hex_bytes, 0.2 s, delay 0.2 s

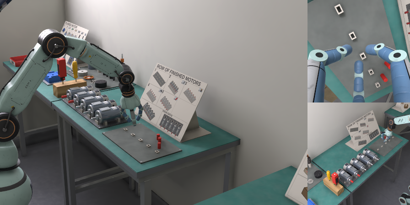R -91 826 1893, 13 96 24, 93 -4 -37, 29, tips 0 -22 147, 19 11 146, -20 11 147. Base. Camera 1722, 0 36 93, 100 0 0

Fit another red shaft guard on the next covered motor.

743A30831877697810CBE800800800800800800800800800800800800
